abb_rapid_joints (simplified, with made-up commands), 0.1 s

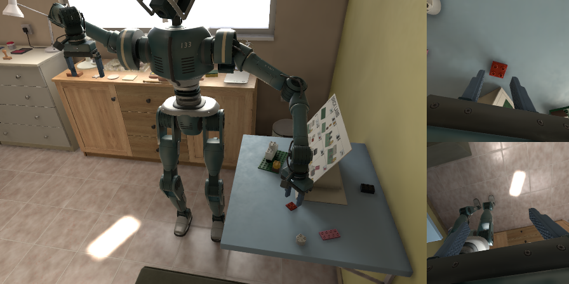R joints -3 117 33 125 -51 96 -134, 292 -297 447, 0 0 -100, 0 -100 0, 110. L joints 45 63 -62 64 -101 70 -48, 446 525 45, 0 -1 -100, -72 -70 1, 47. Torso joints 488. Base. Camera 1246 416 862, -79 -19 -58, -20 98 -4
T_ROB_R: MoveAbsJ [-3.0,116.9,33.2,125.3,-51.1,95.7,-133.8], v10, fine, tool0;
T_ROB_R: g_MoveTo 110.0;
T_ROB_L: MoveAbsJ [44.9,62.9,-61.5,63.7,-101.4,70.5,-48.2], v10, fine, tool0;
T_ROB_L: g_MoveTo 47.5;
Set_torso [487.9];
Set_base [0.0,0.0,0.0];

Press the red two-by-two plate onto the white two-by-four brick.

T_ROB_L: MoveAbsJ [44.2,60.4,-62.1,60.3,-101.8,68.5,-52.3], v150, fine, tool0;
